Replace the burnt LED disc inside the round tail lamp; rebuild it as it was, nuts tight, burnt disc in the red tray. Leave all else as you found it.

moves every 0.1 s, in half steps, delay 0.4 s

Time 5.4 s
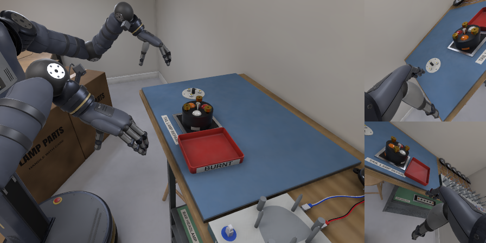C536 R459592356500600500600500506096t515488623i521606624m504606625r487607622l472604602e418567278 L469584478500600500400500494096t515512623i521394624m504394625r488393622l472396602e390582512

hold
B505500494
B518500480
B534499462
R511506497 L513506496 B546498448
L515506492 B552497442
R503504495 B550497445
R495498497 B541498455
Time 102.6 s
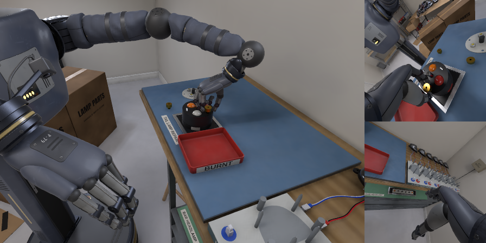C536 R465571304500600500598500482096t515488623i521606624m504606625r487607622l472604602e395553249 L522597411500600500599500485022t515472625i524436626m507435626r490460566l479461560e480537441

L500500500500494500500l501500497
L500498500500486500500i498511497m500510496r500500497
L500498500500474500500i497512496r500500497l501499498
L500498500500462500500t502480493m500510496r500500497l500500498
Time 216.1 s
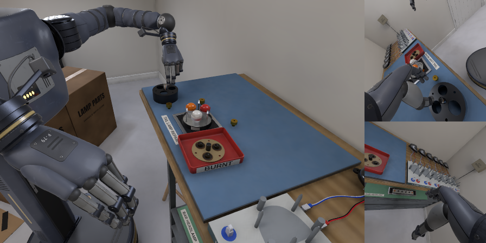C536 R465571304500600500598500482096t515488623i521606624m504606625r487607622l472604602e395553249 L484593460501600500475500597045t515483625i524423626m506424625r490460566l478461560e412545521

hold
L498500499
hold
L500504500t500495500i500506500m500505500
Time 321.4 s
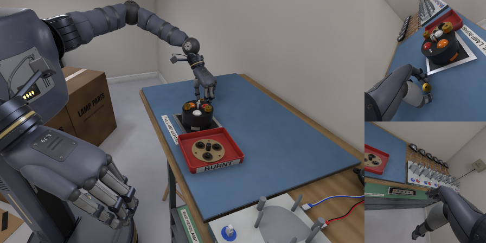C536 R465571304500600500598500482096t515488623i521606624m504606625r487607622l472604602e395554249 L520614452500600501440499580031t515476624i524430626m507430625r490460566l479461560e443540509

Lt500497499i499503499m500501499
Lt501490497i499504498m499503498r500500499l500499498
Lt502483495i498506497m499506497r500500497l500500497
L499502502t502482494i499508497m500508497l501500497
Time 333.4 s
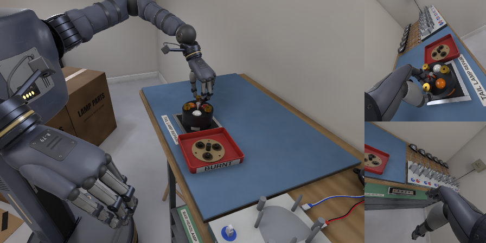C536 R465571304500600500598500482096t515488623i521606624m504606625r487607622l472604602e395554249 L515597429500600500435500576027t515474625i524433625m506432626r490459566l479460559e448530504

L503498499500406500500
L501500498500396500500
L501500498502394501500e567480424
L503500499502392501500
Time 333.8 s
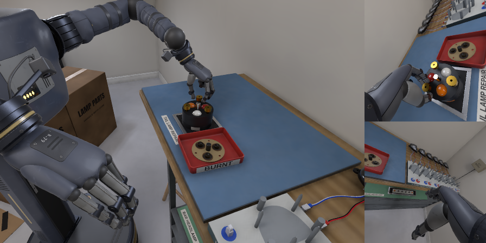C536 R465571304500600500598500482096t515488623i521606624m504606625r487607622l472604602e395554249 L515597428500600500405500532027t515474625i524433625m506432626r490459566l478460559e449534504

L503498499502392501500
L500500500501392503500e555500416
L498502499501392503500e545482413
L498502499501392503500e535462412
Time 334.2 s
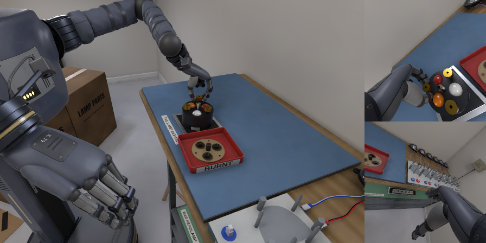C536 R465571304500600500598500482096t515488623i521606624m504606625r487607622l472604602e395554249 L515597428500600499409500459027t515474625i524433625m506432626r490459566l478460559e459532494

L500498500502392501500e527464417
L500496500502398501500e520476431
L500500500502418501500e512482447
L502500501500444500500
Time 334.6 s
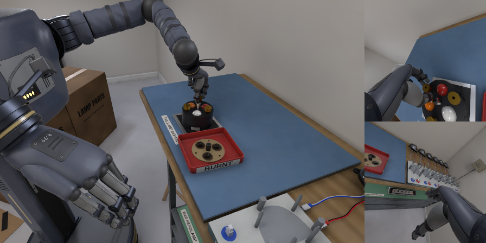C536 R465571304500600500598500482096t515488623i521606624m504606625r487607622l472604602e395554249 L515597428500600499466499406027t515474625i524433625m506432626r490459566l478460559e471530476

L502498501500472500500
hold
hold
Lt500498500i500502500m500502500
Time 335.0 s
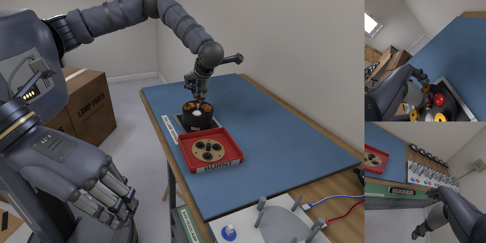C536 R465571304500600500598500482096t515488623i521606624m504606625r487607622l472604602e395554249 L515597428500600500532500405027t515474625i524433625m506432626r490459566l478460559e475524462

Lt500495500i500505500m500506500
L500500500498502499500t500495500i500505500
Lt500495500i500506500m500506500
L500500500500502500500t499500500i500506500m500501500
L500500500500506500500t500495498i499502499m500503498
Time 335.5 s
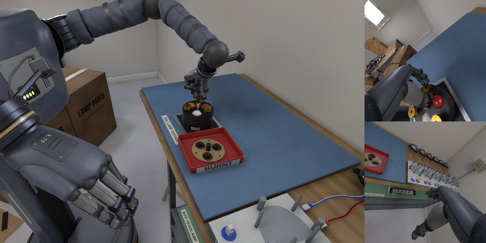C536 R465571304500600500598500482096t515488623i521606624m504606625r487607622l472604602e395554249 L515597428500600500539500408026t515474625i524433625m506432626r490459566l478460559e475525460

L500500500500518500500t501488496i499504498m500506497r500500497l501500498
L500500500500534500500t501483495i498506497m500508497e495484506
L500500500500564500500t500488497i499506498m500506498r500500497l501500497
L497500501500592500500r500500497
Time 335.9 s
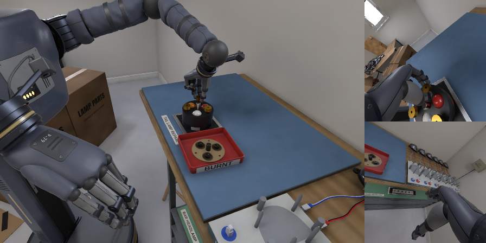C536 R465571304500600500598500482096t515488623i521606624m504606625r487607622l472604602e395554249 L515597428500600500538500408019t515471625i524438626m506437626r490459566l478460559e475525461

L497500501500604500500r500500497l500500498e473476551
L499500502500606500500t500487496m500507497r500500497l500500498
L499500502500608500500t500485495i499507498r500500497l500499498
L499500502498608499500t500483495i499508498m500508497l500499498e456518592
